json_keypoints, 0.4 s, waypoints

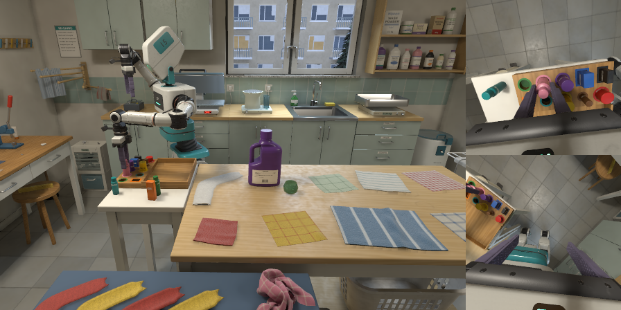R 293 -84 386, 0 0 -100, 0 -100 0, 128. L 438 337 88, 0 1 -100, -50 -86 -1, 35. Base. Camera 620 1790 681, -46 -81 -37, -87 49 0
{"right": {"points": [293.3, -84.1, 506.2, 293.2, -10.0, 386.2, 293.3, -158.0, 386.2]}, "left": {"points": [437.9, 335.8, 207.9, 424.6, 312.7, 87.7, 452.3, 360.4, 88.1]}, "base": [0.0, 0.0, 0.000]}

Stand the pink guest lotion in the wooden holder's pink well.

{"right": {"points": [293.1, -84.3, 505.5, 293.1, -10.3, 385.5, 293.1, -158.3, 385.4]}, "left": {"points": [437.4, 336.3, 198.3, 425.4, 314.3, 78.1, 451.1, 358.8, 78.4]}, "base": [-0.2, 0.0, 0.000]}
